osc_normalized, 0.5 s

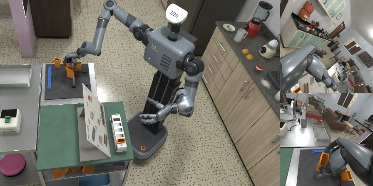R 502 -470 1107, 25 8 -96, 31 -95 0, 31, tips 16 11 124, 26 74 125, 6 44 65, -13 42 57. L 555 218 1363, 34 -93 -16, -92 -36 14, 96, tips 17 13 122, 29 -106 123, 6 -107 125, -18 -107 121. Base. Camera 1258 572 2351, -58 -33 -75, -65 74 17

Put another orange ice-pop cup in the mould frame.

[-0.233, 0.688, 0.000, -0.002, -0.007, 0.145, 0.67, 0.000, 0.000, 0.000, 0.000, 0.000, 0.000, 0.000, 0.000, 0.000, 0.000, 0.000, 0.000, 0.000, 0.000, 0.000, 0.000, 0.000, 0.000, -1.00, 0.000, 0.000, 0.000, 0.000, 0.000, 0.000, 0.000, 0.000, 0.000, 0.000, 0.000, 0.000, 0.000, 0.000, 0.000]
